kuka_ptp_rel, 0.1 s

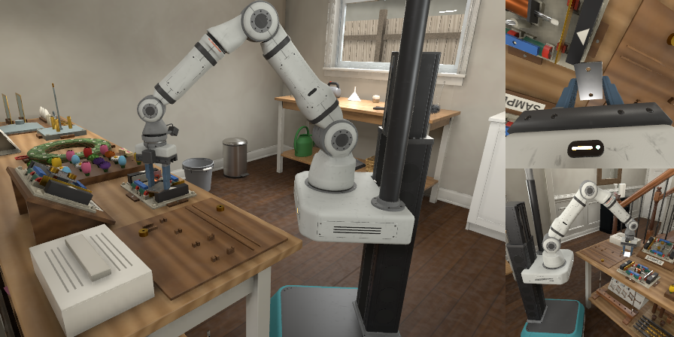R joints -12 32 101 1 47 -62, 587 117 79, 0 1 -100, -96 28 1, 43. Torso joints 406. Base. Camera 257 1040 459, 5 -94 -33, -100 -6 0

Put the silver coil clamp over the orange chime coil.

PTP_REL {A1 3.10, A2 0.93, A3 -1.67, A4 0.44, A5 0.58, A6 1.86}
GRIP(33.1)
